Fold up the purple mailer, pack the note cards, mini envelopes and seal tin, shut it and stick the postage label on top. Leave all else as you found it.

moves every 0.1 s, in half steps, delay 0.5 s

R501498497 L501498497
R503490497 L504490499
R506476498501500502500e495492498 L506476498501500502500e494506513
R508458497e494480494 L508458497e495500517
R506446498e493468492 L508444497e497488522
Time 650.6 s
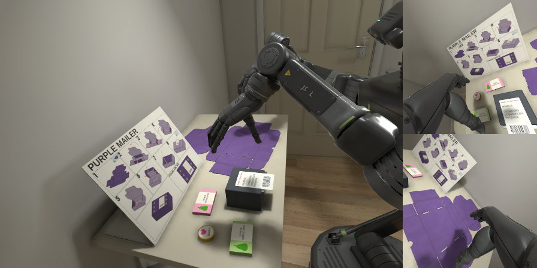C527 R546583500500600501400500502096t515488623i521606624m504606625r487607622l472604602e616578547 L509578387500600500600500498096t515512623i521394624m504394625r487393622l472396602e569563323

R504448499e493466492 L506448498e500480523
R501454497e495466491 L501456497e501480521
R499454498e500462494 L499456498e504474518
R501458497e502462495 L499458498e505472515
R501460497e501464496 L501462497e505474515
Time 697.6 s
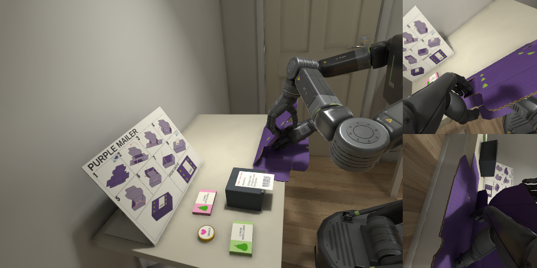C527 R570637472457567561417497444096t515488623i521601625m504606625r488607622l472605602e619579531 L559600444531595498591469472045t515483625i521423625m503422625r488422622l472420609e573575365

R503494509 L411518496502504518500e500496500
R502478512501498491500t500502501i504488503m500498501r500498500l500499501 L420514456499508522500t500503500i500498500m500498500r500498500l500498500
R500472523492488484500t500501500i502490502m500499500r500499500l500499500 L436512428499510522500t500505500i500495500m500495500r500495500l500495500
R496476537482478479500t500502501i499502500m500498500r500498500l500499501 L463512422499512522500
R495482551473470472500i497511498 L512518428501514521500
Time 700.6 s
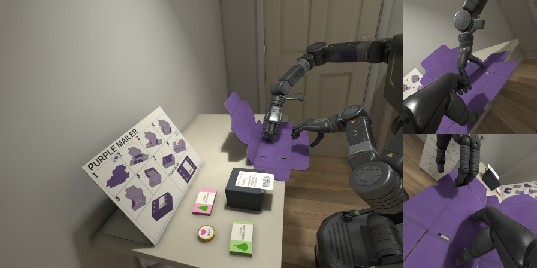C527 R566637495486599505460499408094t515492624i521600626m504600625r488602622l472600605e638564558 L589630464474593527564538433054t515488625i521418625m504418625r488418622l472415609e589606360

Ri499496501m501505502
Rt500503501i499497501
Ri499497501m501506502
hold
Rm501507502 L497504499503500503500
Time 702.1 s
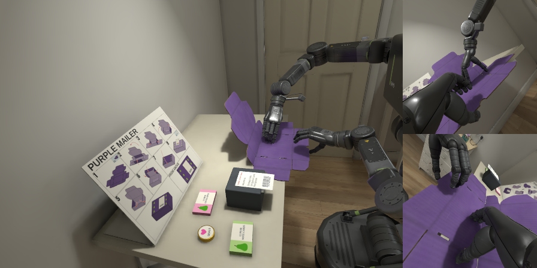C527 R566637495485599506460499408092t514494624i521601626m504600626r488602622l472600605e638564558 L588636463457578545554562444055t515489625i521418625m504418625r488418622l472415609e600612351

Rt500499500m502509500 L458480513479488476500t499484500
L457486511479486478500t499483500
Rt501498499 L457490511482484479500t500485500
L457494511485484482500t499487499
Rm503508500 L457498509490484484500
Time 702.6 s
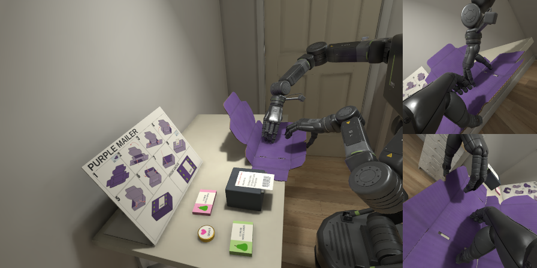C527 R565637495485599506460499409093t515494625i520601625m503601625r488602622l472600605e638564558 L581628466473593524570536438064t515498624i521418625m504418625r488418622l472415609e586604365

L456500507491486488500
Rt501498500 L458504507495488493500
Ri501498500 L460508508496490495500e492492513
L464512507t499493500
L470512505497498497500t499494500
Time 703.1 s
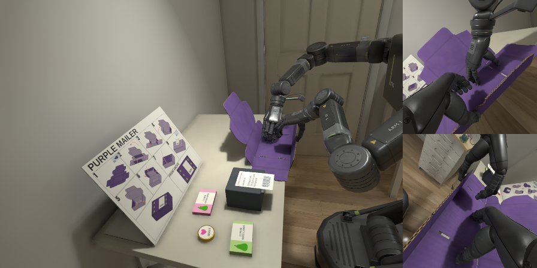C527 R565637495485599506460499409094t515493624i521602626m503602625r488602622l472600605e638564558 L573625468488599509581515443055t515488624i521418625m504418625r488418622l472415609e581600374

Ri501497501 L479508501
Rt500500501 Lt498495500
Rm502507501 Lt498496500
Ri500496501
L501498496t497497499
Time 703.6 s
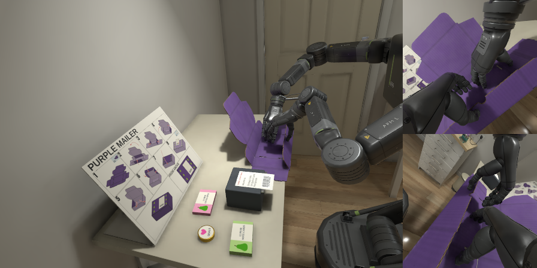C527 R565637495485599506459499409096t515491624i521602625m504602625r488602622l472600605e638564558 L563627470495600503587506451052t516485624i521418625m504418625r488418622l472415609e579599379

L519490489501506504500
Rt500501500 L536484483504512505500t497500499i500498500m500498500r500498500l500498500
L544492482503514501500
L537504485497512491500t498502500
L516522486485502469500t499502500
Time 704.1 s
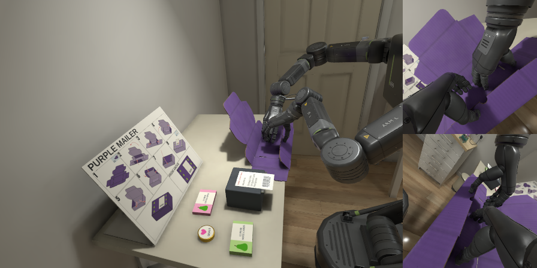C527 R565637495485599506459499409095t515492624i521602625m504602625r488602622l472600605e638564558 L562628470495600503587505451052t516486625i521418625m504418625r488418622l472415609e579598380

Ri500496501 L495532487476490456500t500502500
L488534491479488461500t500502500e492494526
R508520497t500505501i500494501m501500501r500497500l500497502 L492532495486492473500
R508498499507500491500t500511500i500490500m500492500r500491500l500492504 L496530495t501500501
R511474507505506492500t500513500i500487500m500489500r500488500l500490504 L499528498499500496500
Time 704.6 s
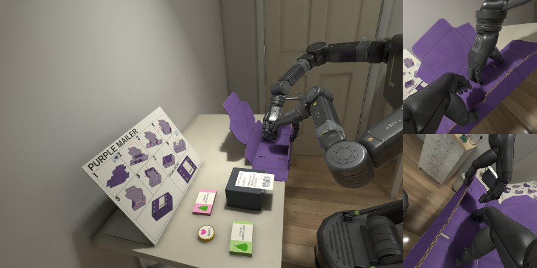C527 R565637495485599506459499409095t515492624i521602625m504601625r488602622l472600605e638564558 L571627467498600503583503444056t513487624i521417625m504417625r488416622l472413609e579599376

R520456531501528491500t500511500i500488500m500489500r500488500l500491503e524452519
R528446554492550490500t500511500i500489500m500489500r500488500l500491501e551442535 L503512497t501498500
R536450570486564490500t500513500i500488500m500488500r500488500l500488500 Li500497500m500497501
R540452575484568491500t500512500i500488500m500488500r500488500l500488500 Lt501498500i500496501m500496501
R543456572483570493500t500510500i500488500m500488500r500488500l500488500
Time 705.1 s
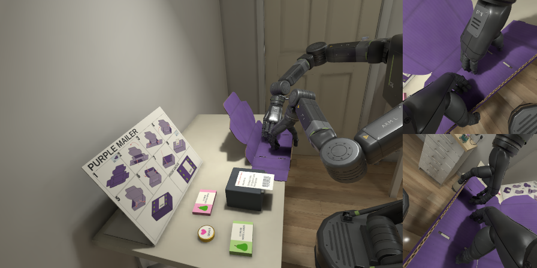C527 R566637495488599506459501409083t515499625i521595626m504598626r488596622l472595607e639562559 L570635465523597491584475451059t514491624i521417625m504417625r488416622l472413609e579599380

R543460559482572496500t500509500i500489500m500488500r500488500l500494500 Li500495501m500495501
R544472529484568497500t500509500i500495500m500489500r500495500l500495500e576510528
R544480499487566498500t500503500i500496500m500494500r500496500l500496500e556530520 Li500494500m500495501
R548484479489568500500t500504500i500498500m500497500e536540512 L503512497i501494500
R548484468490572502500t501509498i500493499m500497499e512532504 Li501494500m500495501
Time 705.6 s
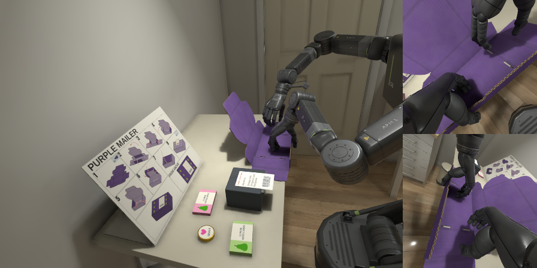C527 R574624511497600500421498439047t515517624i521577625m504579626r488577622l472577609e657550569 L570635465522597492584477451056t515490624i521419625m504419625r488416622l472413609e579599380

R552488460491574503500t500501500i500499500m500499500 Li501493500
R551488458489572506500t499500500
R536490470493550505500t499497501m500501500
R512496487496522501500 Lt501500500
Li501493500m499495501
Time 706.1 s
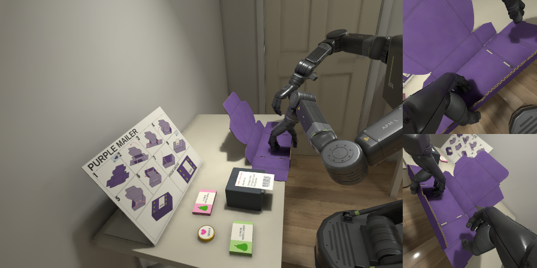C527 R587618514494599489400493496027t515525625i521567625m504567626r488568622l472569609e670556573 L570635465522597492584477451057t515490625i521418626m504417625r488416622l472413609e579599379

hold
Li501492499
hold
hold
R496502499 Lt500499499
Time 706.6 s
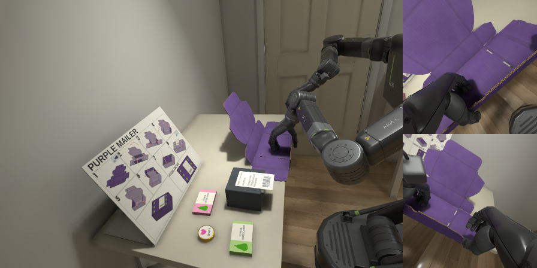C527 R595615507485598487408491538025t515527625i521567625m504567625r488568622l472569609e665560572 L570635465522597492584477451058t515490625i521418626m504417625r488416622l472413609e579599379

Li501494500
hold
Lt499500500
Li501495501m500495502
R497508499499500498500
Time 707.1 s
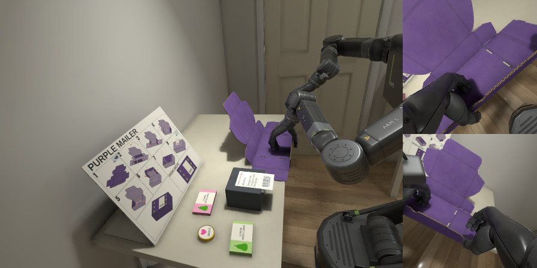C527 R595615507485598487408491538025t515527625i521567625m504567625r488568622l472569609e665560572 L570635465522597491584477451059t516490625i521415625m504417625r488416622l472413609e579599380

R489536493497500492500
R480562490496500489500e468522488 Li500495500m500494501
R471568491496498489500e466522487 Lt500499501i500496500
R466552495497492491500 Lm501494501
R456528503496480495500
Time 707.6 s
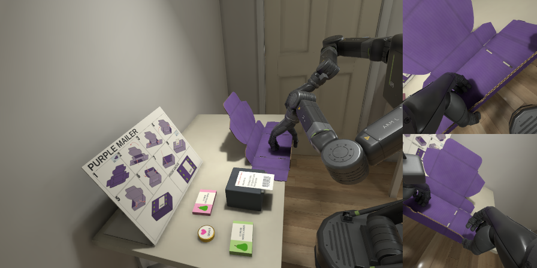C527 R595616507485598487408491538025t515527625i521567625m504567625r488568622l472569609e665560572 L570635465522597492584477451059t515490624i521415625m504417625r488416622l472413609e579599380

R446508504494470500500
R444498497491460503500 Li500496500
R445498484486454503500e488484496
R453498470482452502500t501503499e475478490
R460498459482456502500e467482486 Li500497500
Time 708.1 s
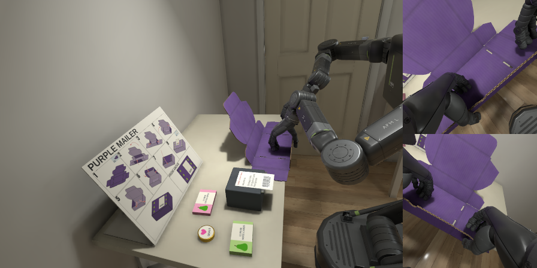C527 R588630505495598483405501531026t515526625i521567625m504567625r488568622l472569609e658564569 L570635465522597492584477451059t515491625i521416625m504417625r488416622l472413609e579599380

R470498453484466502500
R482496449485476499500t502503499
R496498453489488500500t502503499 Li499497500m500493501
R503500461494496500500
R506500476
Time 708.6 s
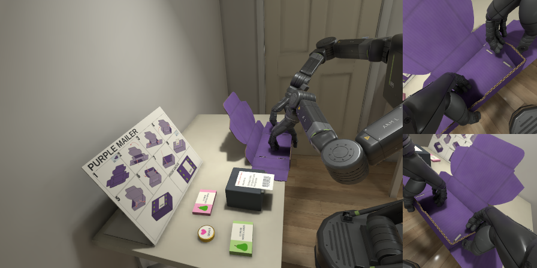C527 R576630500503595470400501493027t514525625i521567625m504567625r488568622l472569609e653560568 L570635465522597492584477451059t515490625i521416625m504417625r488416622l472413609e579599380

Rt502500501 Lt500500499
hold
hold
Li499498500
R500500500t501499500
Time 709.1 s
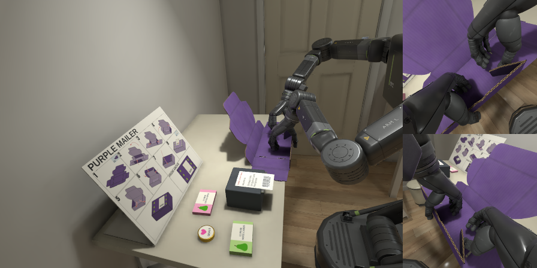C527 R574630489507593463402500481023t515529623i521567625m504567625r488568622l472569609e648561565 L570635465522597492584477451059t515490625i521416625m504417625r488416622l472413609e579599380

R499500520504504501500 Lm501492501
R499500549509508501500t500498500
R508496563515520499500 Lt500499501
R522494560517534500500
R521466539513532502500t499499500e533484516 Lt500498501
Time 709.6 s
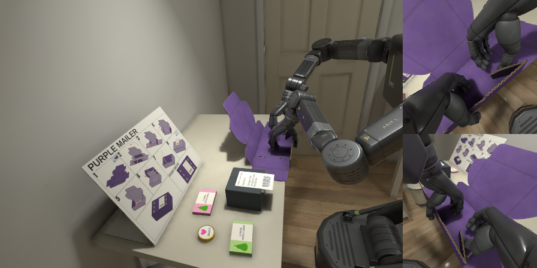C527 R574629489507593463402500482023t516529624i521567625m504567625r488568622l472569609e648561565 L570635465522597492584477451059t515491624i521416625m504417625r488416622l472413609e579599380

R511432519507518502500t499500500e520464508
R495430527500514500500i500497499 Lt500499500i500499500m501493501
R484466557496522499500 Lt500496499i500502500m500499500r500506500l500506500
R475502590494532500500 Lt500492499i500505500m500502500
R470524606492538501500t500498500i500502500m500501500r500501500l500502500 Lt500491500i500506500m500503500
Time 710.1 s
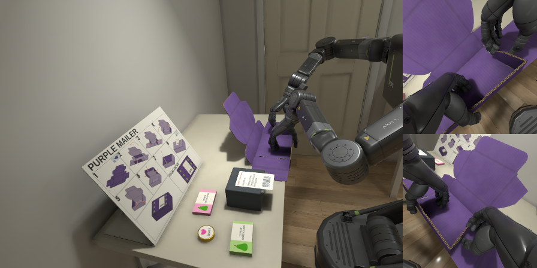C527 R577627503500596473400500501027t516527624i521569626m504567625r488568622l472569609e656560569 L570635465521597492584477451061t515492625i521415625m504416625r488416622l472413609e579599379

R465536602490536495500i500503500m500502500r500502500l500503500 Lt500496500i500504500m500501500
R460542584489530487500t500498500m500502500e485508495 Lt500497500i500505500m500503500r500504500l500504500
R452544549487520477500e446500481 Lt500499500i500504500
R445546513486508467500
R450534473488502472500 Lt500501500i500502500
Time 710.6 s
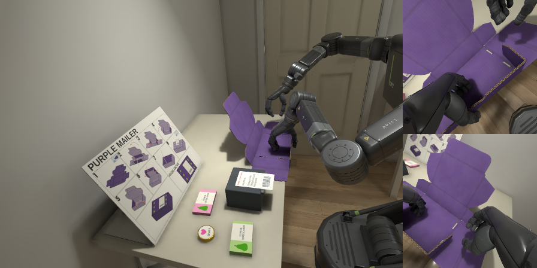C527 R572621520493595470403500524025t515527624i521567625m504567625r488568622l472569609e664558572 L569635466522597492584477451053t515486624i521417625m504418625r488421622l472419609e579599380

R463510443495500487500
R488492436501504497500 Lm500499500
R511482447503510501500 Li500501501
R527476456501522502500
R534474458500532500500e503478501 Lt500500501
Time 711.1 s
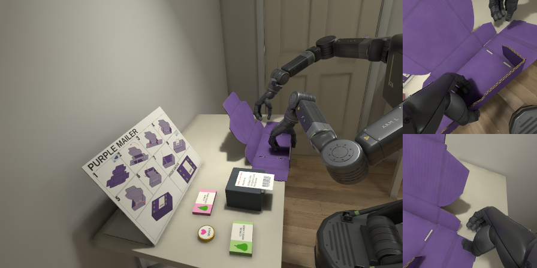C527 R561632529507591459410524537030t515525624i521569625m504569625r488570622l472572609e651560566 L569635466522597492584477451051t515486624i521419625m504421625r488425622l472423609e579599379

R531476451501534504500
R519480442505528509500
R505488438513512519500i501497500
R492498437521494529500 Lt500499499
R480508444522482530500
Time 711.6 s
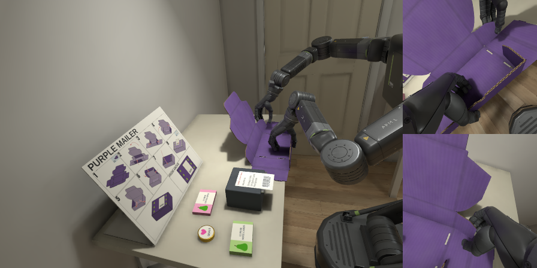C527 R563628517502591459417525549030t515525624i521571625m504569625r488570622l472572609e647557564 L569635466522597492584477451053t515488624i521419625m504420625r488425622l472423609e579599379

R470514453518480526500i500498500e466520476
R473512473511486517500
hold
hold
R502498499i500501500
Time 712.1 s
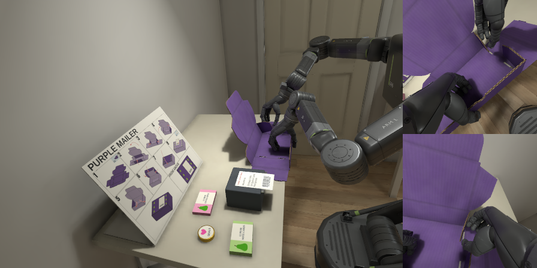C527 R563627502483594470417503556029t515525624i521569625m504569625r488570622l472572609e641559560 L569635466522597492584477451054t515488624i521419625m504420625r488425622l472423609e579599380

Ri500502500
hold
hold
R504496499i500502500
hold
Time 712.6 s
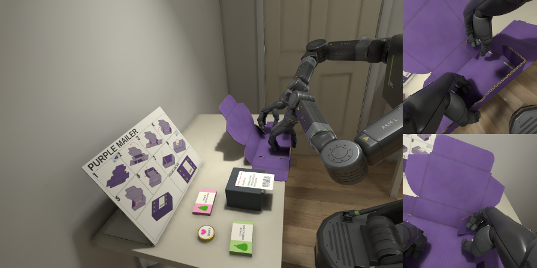C527 R559628499477594473414494551029t515525624i521567625m504569625r488570622l472572609e638560558 L569635466522597492584477451054t515488624i521419625m504420625r488425622l472423609e579599380

hold
Ri500501501
hold
R506496504499502496500
R523488522490512484500
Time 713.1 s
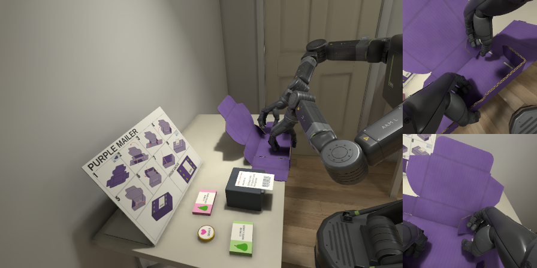C527 R559628499477594473414494551030t515525624i521569625m504569625r488570622l472572609e638560558 L569635466522597492584477451054t515488624i521419625m504420625r488425622l472423609e579599380

R536478540483520472500
R532474552478522468500
R520466550480518473500e535466521
R519444540488506485500i500499499e537460519
R524434525501490496500i500497499r500498500l500498500
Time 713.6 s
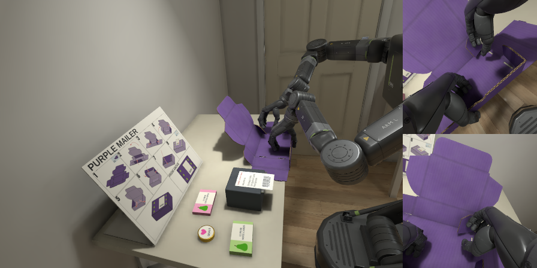C527 R560628500479594472415496552030t515525624i521570626m504569625r488570622l472572609e639560559 L569635466522597492584477451054t515488624i521419625m504420625r488425622l472423609e579600380

R532456518513468506500t501505499i500495499m500499500
R538488516521450512500t500502500i500498500m500498500
R541508519525438516500t501507499i500498500
R543514519522434520500t500498500i500501500
R545518520521434522500t500499500e573508525
